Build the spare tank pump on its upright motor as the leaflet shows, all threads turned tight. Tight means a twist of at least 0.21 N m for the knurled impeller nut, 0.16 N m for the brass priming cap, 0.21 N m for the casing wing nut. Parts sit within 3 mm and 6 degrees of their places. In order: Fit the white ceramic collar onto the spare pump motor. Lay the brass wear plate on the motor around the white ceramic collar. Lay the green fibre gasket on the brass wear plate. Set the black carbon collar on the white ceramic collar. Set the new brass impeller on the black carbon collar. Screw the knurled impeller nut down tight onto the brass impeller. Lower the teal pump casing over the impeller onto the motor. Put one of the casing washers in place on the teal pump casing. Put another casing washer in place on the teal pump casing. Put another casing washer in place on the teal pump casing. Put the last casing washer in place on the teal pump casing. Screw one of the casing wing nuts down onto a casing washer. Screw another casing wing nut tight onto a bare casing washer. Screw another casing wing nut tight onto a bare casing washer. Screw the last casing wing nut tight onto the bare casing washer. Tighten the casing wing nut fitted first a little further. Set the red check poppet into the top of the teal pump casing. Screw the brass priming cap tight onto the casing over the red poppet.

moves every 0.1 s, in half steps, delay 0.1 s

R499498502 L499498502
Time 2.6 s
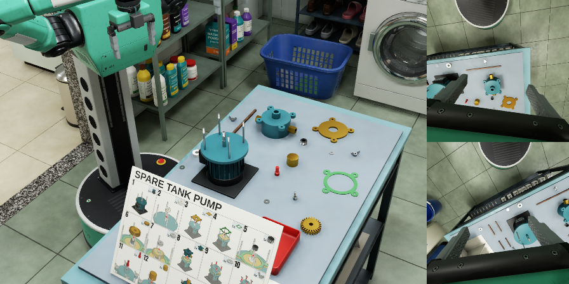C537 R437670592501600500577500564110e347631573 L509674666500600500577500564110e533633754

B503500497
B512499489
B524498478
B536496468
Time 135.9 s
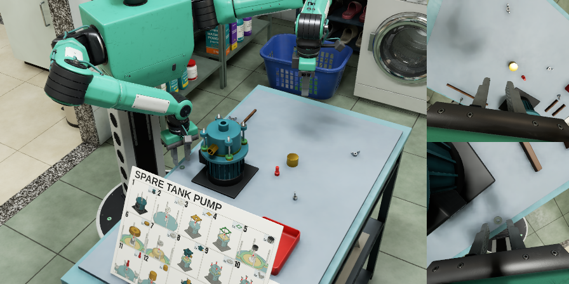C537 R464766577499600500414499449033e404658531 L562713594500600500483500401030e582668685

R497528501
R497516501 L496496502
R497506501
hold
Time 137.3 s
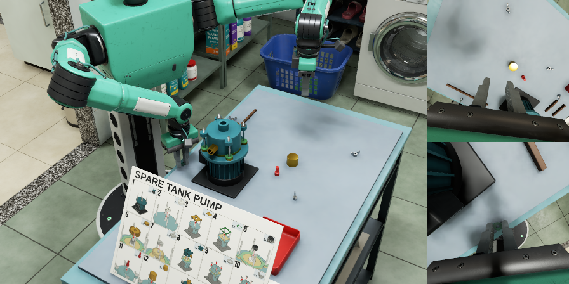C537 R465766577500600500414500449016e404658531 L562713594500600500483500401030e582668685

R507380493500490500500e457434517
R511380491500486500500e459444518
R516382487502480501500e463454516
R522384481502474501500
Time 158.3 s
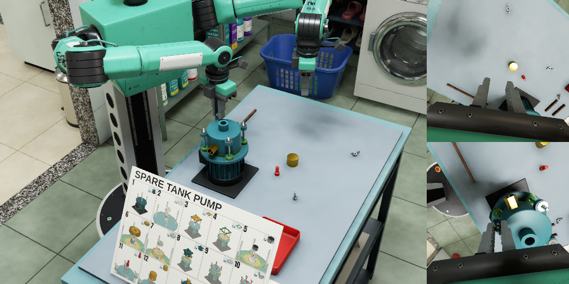C537 R496722580500600499561499421012e415650537 L562713594500600500483500401030e582668685

R497500501500610500500
R497500501499612502500
R496500499499612502500
R496500499498610499500e504464522
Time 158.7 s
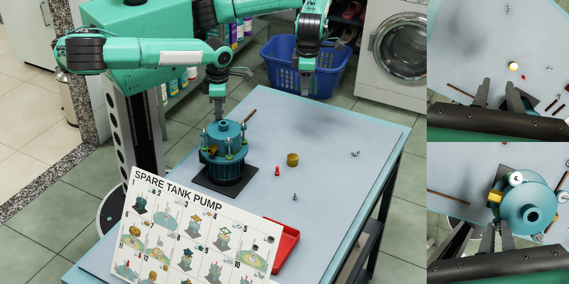C537 R496722580500600500496500400012e416644541 L562713594500600500483500401030e582667685

R496500499498610499500
R496500499499612502500
R496500499499610502500
R496500499497610501500e509460533
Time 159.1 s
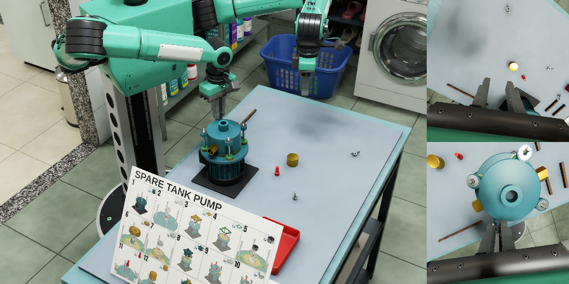C537 R496722581499600501419500442012e416636545 L562713594500600500483500401030e582668685

R496500499497610501500
R496500499499612502500
R496500499499612502500e513458541
R494500498499610502500
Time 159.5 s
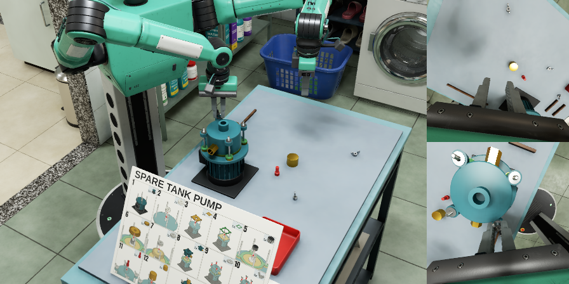C537 R496722581500600501402500518012e417628552 L562713594500600500483500401030e582668685

R494500498499610502500
R494500498499604502526
R493500500499566502500
R494498501499524502500
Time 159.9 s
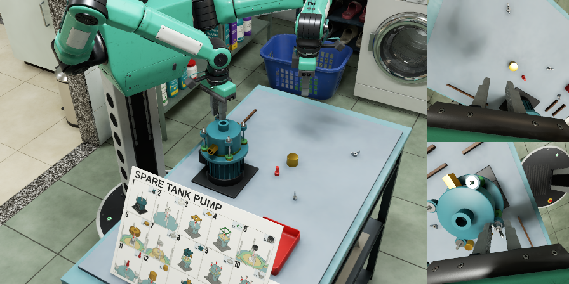C537 R496723580500600501441499580035e419619561 L562713594500600500483500401030e582667685

hold
R499498502500492500500
R499498502500456500500
R497498501500416500500
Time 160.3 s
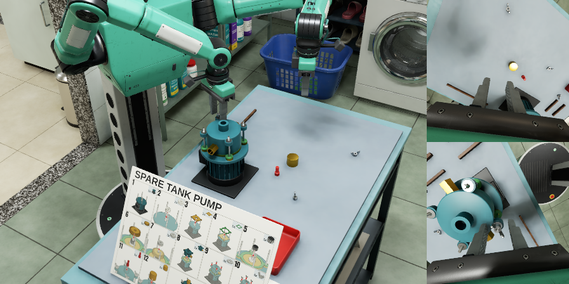C537 R496723580500600501440499580038e419617563 L562713594500600500483500401030e582667685

R496498499501394498500
R497498498501388498500
R497498501500390500500
R499498502500390500500
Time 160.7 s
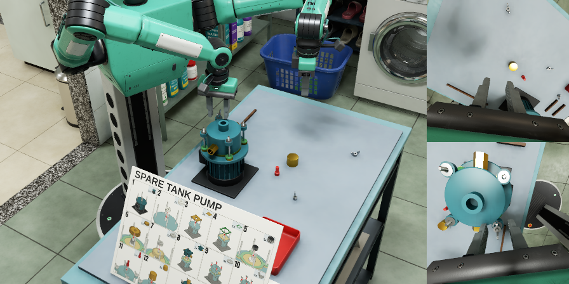C537 R496723580500600501404499526038e417625554 L562713594500600500483500401030e582667685

R499498502500390500500
R497498501500390500500e497542469
R496498499500390500500
R496498499501390498500
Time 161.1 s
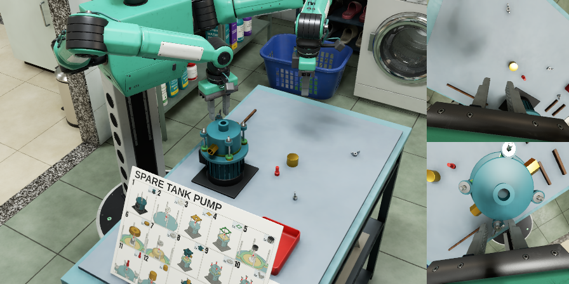C537 R496722580499600499419499441038e416634547 L562713594500600500483500401030e582667685

R497500501501388498500e498542474
R499500502500388500500
R498498503500390500500
R497498501502390501500
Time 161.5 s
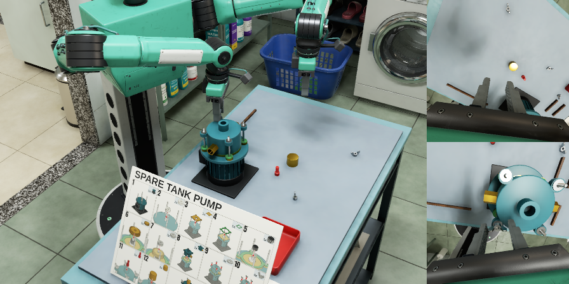C537 R496722580500600499487499401038e416642541 L562713594500600500483500401030e582668685

R497498501502390501500e500534483
R497498501501390498500
R497498501501390498500
R496498502500390500500e501532488
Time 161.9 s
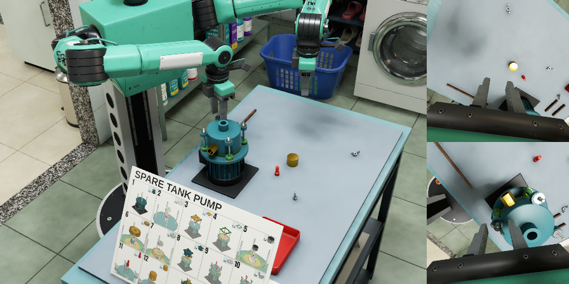C537 R496722580500600499562499421038e415649538 L562713594500600500483500401030e582667685

R497498501500388500500
R499498502500388500500
R497498501500390500500e502530489
R496498502500390500500
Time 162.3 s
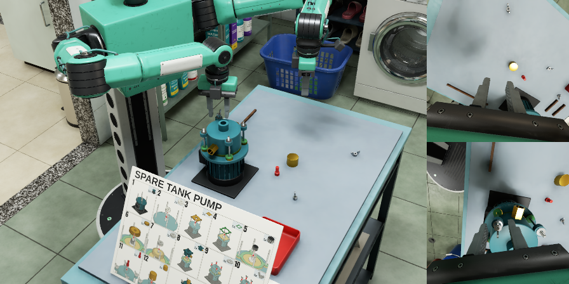C537 R496722580501600499600499491038e415656535 L562713594500600500483500401030e582668685

R496498502500390500500
R497498501502390501500e502524494
R497498501502390501500
R497498501500390500500
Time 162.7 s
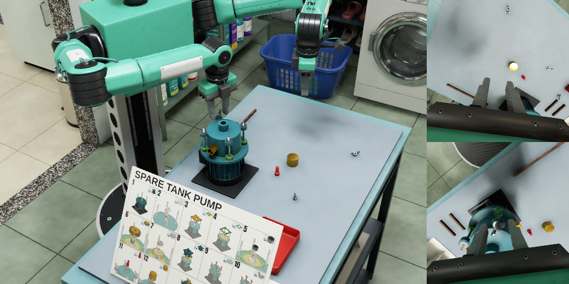C537 R496722580500600500576500565038e415661534 L562713594500600500483500401030e582668685

R497498501500388500500
R497498501501388498500e505524496
R497498501500390500500
R496498502500398500500
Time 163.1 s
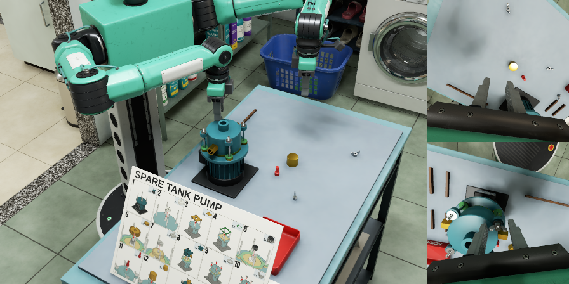C537 R496722580500600501506499600038e416666533 L562713594500600500483500401030e582668685

R496498502500434500500
R497498501500474500500
hold
R497498501500500500469
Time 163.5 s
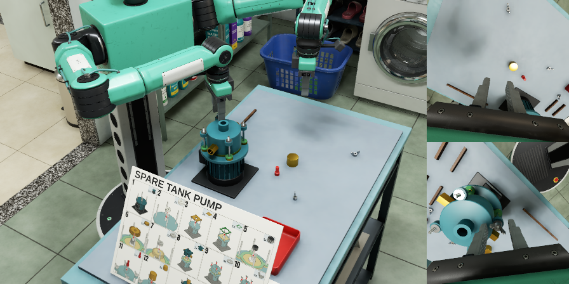C537 R496722580500600501467499594038e416669532 L562713594500600500483500401030e582667685

hold
hold
hold
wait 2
R497498501500546500500e499490502
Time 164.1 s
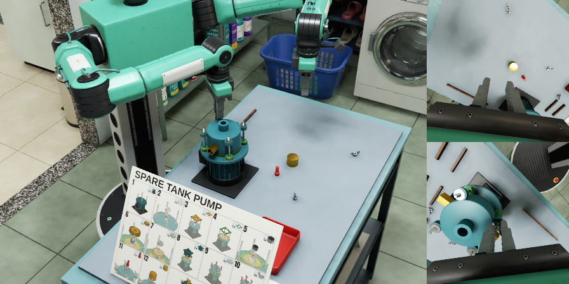C537 R496722580500600501467499594012e416669532 L562713594500600500483500401030e582667685

R497500501500590500500
R497500501498610499500
R497500501498610499500e499480504
R497500501500610500500
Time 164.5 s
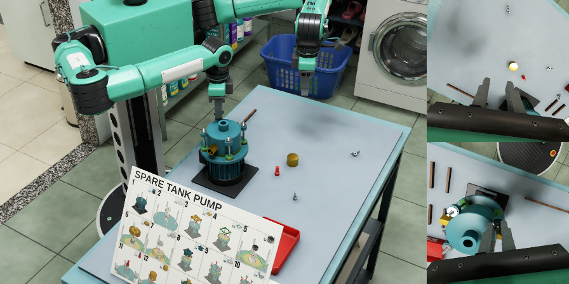C537 R496722580500600500518500598012e416666533 L562713594500600500483500401030e582668685

R497500501500610500500
R497500501498610499500e498476506
R497500501498610499500
R497500501500612500500
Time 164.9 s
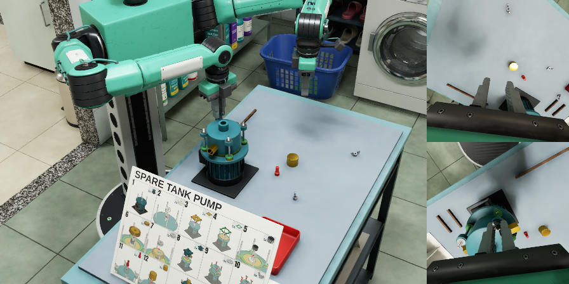C537 R496722580501600500583499556012e416661534 L562713594500600500483500401030e582667685

R497500501500612500500e503476509
R497500501500610500500
R497500501498610499500
R496500499497610501500e502472511
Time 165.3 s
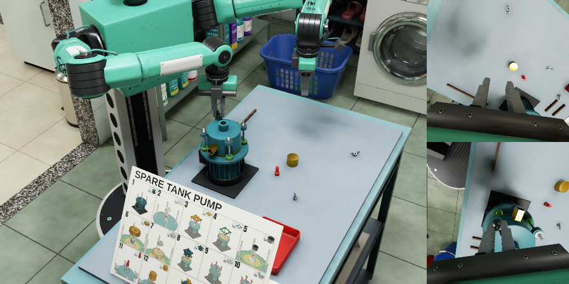C537 R496722580500600500598500479012e415655535 L562713594500600500483500401030e582668685

R496498499499612502500
R496500499500612500500
R496500499498610499500e501468516
R496500499498610499500
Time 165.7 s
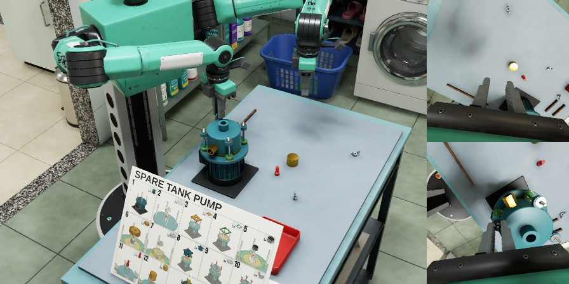C537 R496722580500600500553500415012e415650538 L562713594500600500483500401030e582667685

R494500501499612502500
R494500501499612502500e506466519
R494500501499610502500
R494500501499610502500
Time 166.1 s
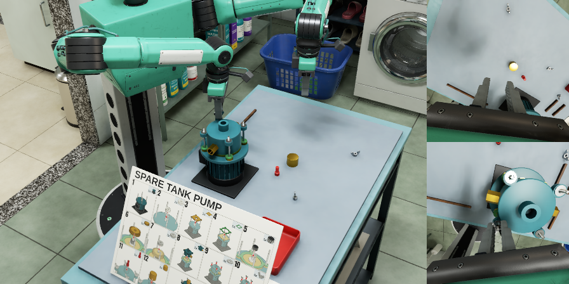C537 R496722580500600500485500401012e415642541 L562713594500600500483500401030e582667685

R494500501499610502500e506464526
R494500501499610502500
R494500501499610502500
R494500501499610502500
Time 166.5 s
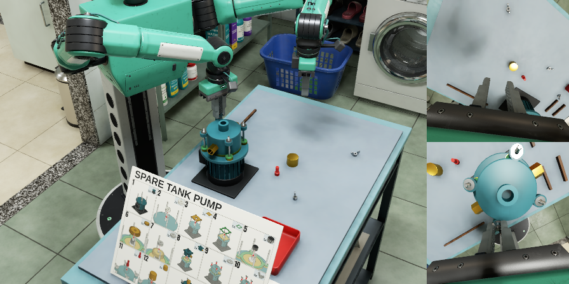C537 R496722580499600500413500450012e416634546 L562713594500600500483500401030e582668685

R494500501499612502500
R496500502499612502500e512456542
R496500502499610502500
R496500502499610502500
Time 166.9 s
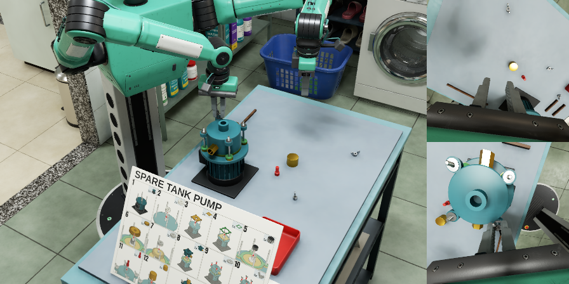C537 R496722580500600501404499528012e417626554 L562713594500600500483500401030e582668685

R496500502499604502526
R496500502499566502500
hold
R496498499500504500500
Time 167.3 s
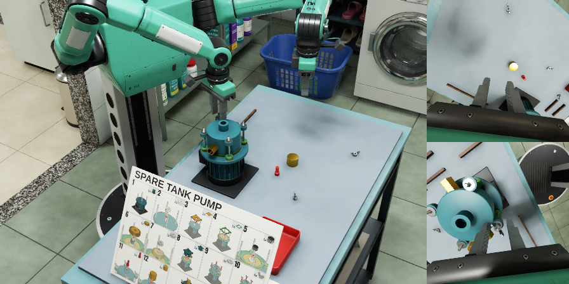C537 R496722581500600501443499582038e419618562 L562713594500600500483500401030e582668685

R496498499500492500500
R497498501500454500500
R499498502501414498500
R497498501501394498500
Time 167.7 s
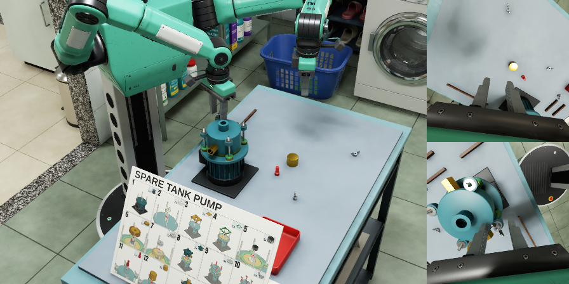C537 R496722581499600501434499575038e419619561 L562713594500600500483500401030e582668685

R496498499501390498500
R497498501500390500500
R497498501500390500500
R497500501501390498500
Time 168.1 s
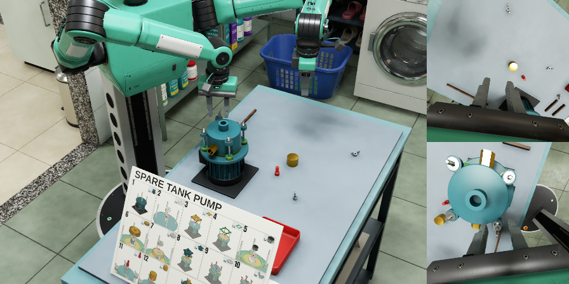C537 R496722580499600501400499507038e417628551 L562713594500600500483500401030e582668685

R497500501501390498500
R497498501501390498500e499540473
R497498501500390500500
R497498501500390500500
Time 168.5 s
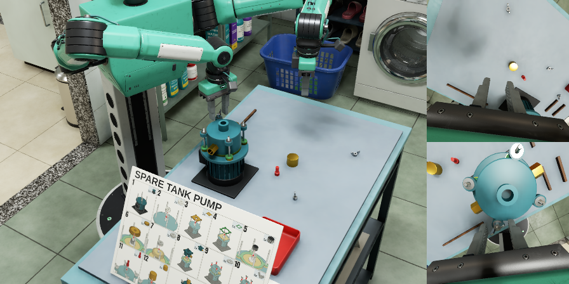C537 R496722580499600500426500433038e416637544 L562713594500600500483500401030e582667685

R497500501500390500500
R497500501501390498500e499538480
R497498501501390498500
R497498501500388500500
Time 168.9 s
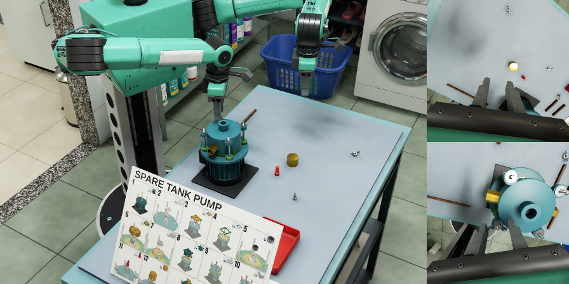C537 R496722580500600499496499400038e415645540 L562713594500600500483500401030e582667685

R498500503500388500500
R499498502500390500500e502532487
R497498501500390500500
R497498501502390501500
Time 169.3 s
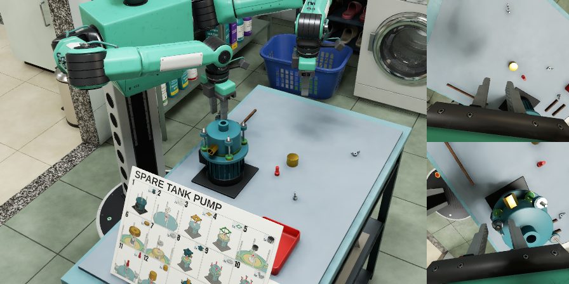C537 R496722580500600499570499428038e415652537 L562713594500600500483500401030e582667685

R497500501502390501500e500528490
R497500501500390500500
R496498502500390500500
R496498502500390500500
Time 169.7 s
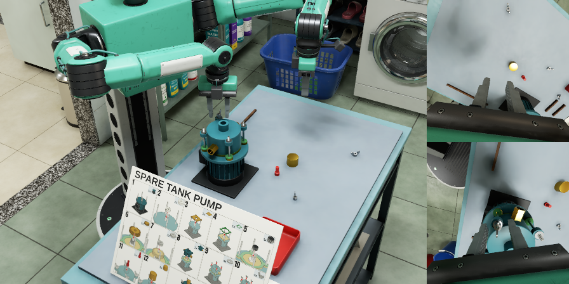C537 R496722580500600499600500500038e415657535 L562713594500600500483500401030e582668685

R497498501501390498500
R497500501502388501500e502524494
R497498501500388500500
R499498502500390500500
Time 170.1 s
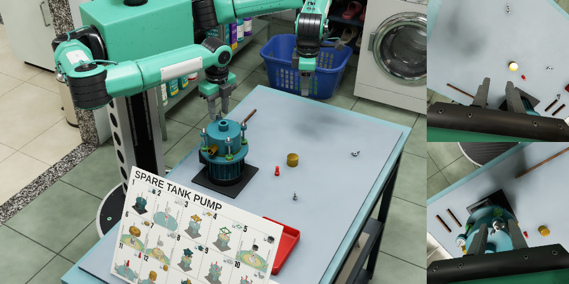C537 R496722580501600500569499572038e416663533 L562713594500600500483500401030e582668685

R496498502500390500500
R494500501500390500500e501518496
R497498501500396500500
R497498501500434500500
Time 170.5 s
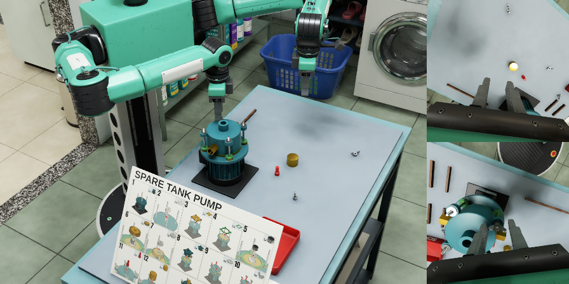C537 R496722581500600501497499600038e416667532 L562713594500600500483500401030e582668685

R497500501500474500500
R497498501
R497498501500500500469
hold
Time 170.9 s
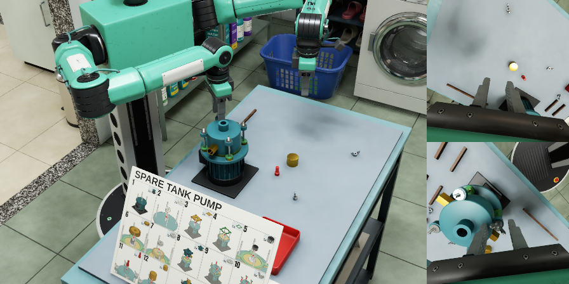C537 R496722580500600501467499594038e416669532 L562713594500600500483500401030e582668685

hold
hold
hold
hold
R497498501500546500500
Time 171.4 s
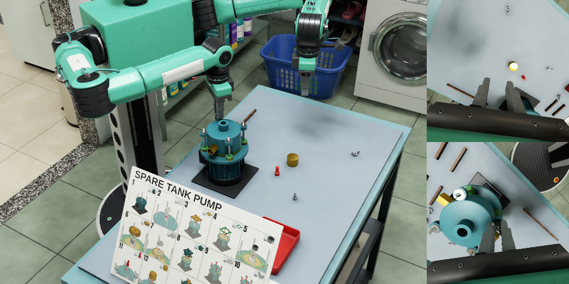C537 R496722580500600500467499594012e416669532 L562713594500600500483500401030e582668685

R497498501500590500500
R497498501500608500500e498482503
R497498501500610500500
R497498501498612499500
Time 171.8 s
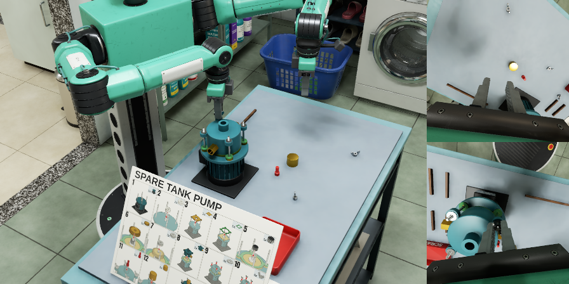C537 R496722580500600501527499596012e416666532 L562713594500600500483500401030e582668685

R497498501498612499500e501480506
R497498501500610500500
R497498501500610500500e500476507
R497498501500610500500
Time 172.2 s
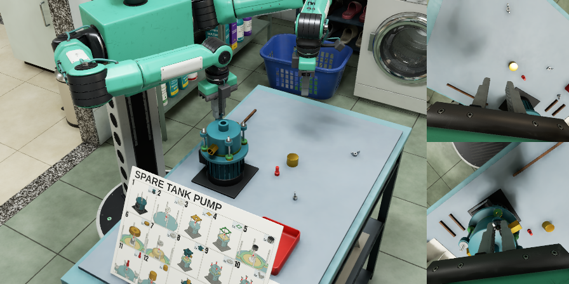C537 R496722580501600500588499547012e416662533 L562713594500600500483500401030e582668685

R497498501498610499500
R497498501497612501500e502472508
R497498501500612500500
R497498501500610500500
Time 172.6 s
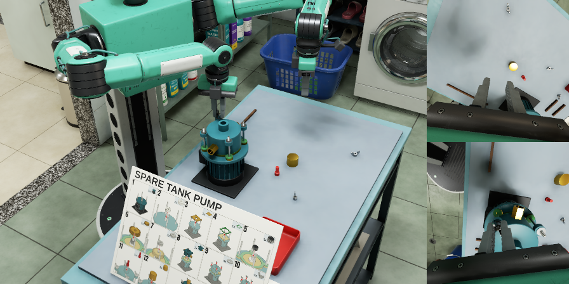C537 R496722580500600500595500469012e415656535 L562713594500600500483500401030e582668685

R496498499500610500500e501470513
R496498499499612502500
R496498499497612501500
R496498499497610501500
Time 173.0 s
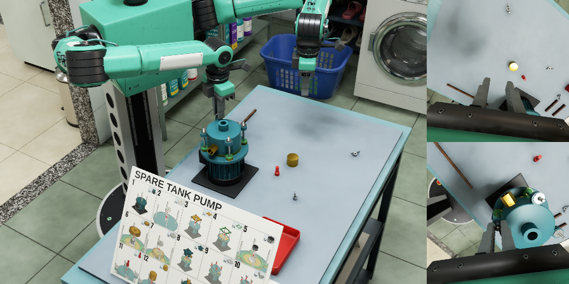C537 R496722580500600500544500410012e415650538 L562713594500600500483500401030e582668685

R494498501498610499500e503468517
R494498501500610500500
R494498501500612500500
R494498501499612502500e506464523
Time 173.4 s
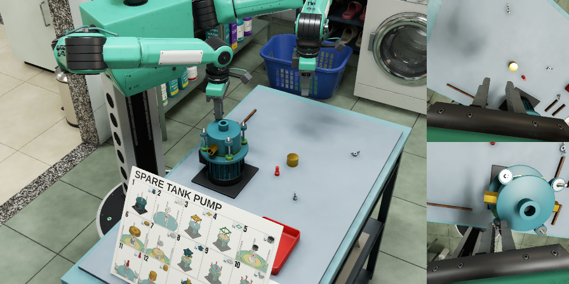C537 R496722580500600500466500406012e415643541 L562713594500600500483500401030e582667685

R494498501499610502500
R494498501499610502500
R494498501499610502500
R494498501499610502500e509460533
